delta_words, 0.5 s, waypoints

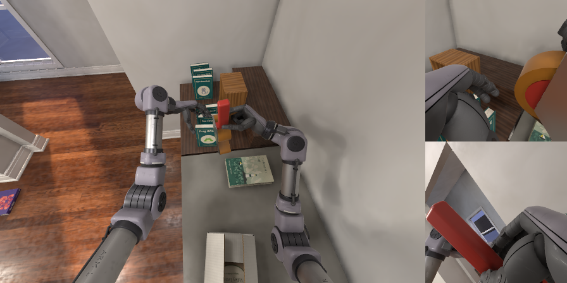R 39 418 344, -97 17 -15, -19 -27 94, 15, tips 16 26 124, 21 58 126, 5 56 125, -12 43 55, -28 40 51. L -49 521 417, 50 81 -32, -57 3 -82, 87, tips 15 5 124, 25 -98 125, 5 -98 125, -15 -98 122, -38 -93 107. Base. Head 0 58. Camera 837, 0 85 53, 100 0 0

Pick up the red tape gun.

R left 35 up 71 near 21 tipaway 13 ccw 13 tipleft 7 close 15t504539483i498475488m500482489r500500500l500500500 L left 10 down 3 away 8 tipaway 9 cw 6 tipleft 5t500499501i500501500m500500500r500500500l499497498 E501500
